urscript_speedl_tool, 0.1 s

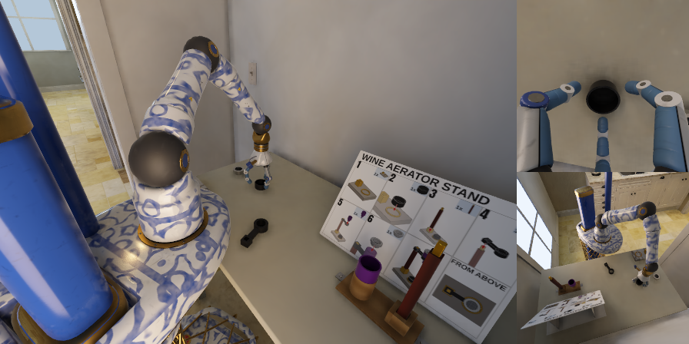R 13 527 846, 0 100 -1, -50 1 87, 74, tips 0 -44 146, 39 23 146, -39 22 147. Base. Camera 562, 0 50 87, 100 -1 0

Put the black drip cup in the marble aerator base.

speedl(in_tool([0.000, 0.000, 0.032, 0.00, 0.00, 0.00]), a=5)
rq_move(123)
set_thumb([0.000, 0.000, 0.000])
set_index([0.000, 0.000, 0.000])
set_middle([0.000, 0.000, 0.000])
set_base([0.000, 0.000, 0.00])
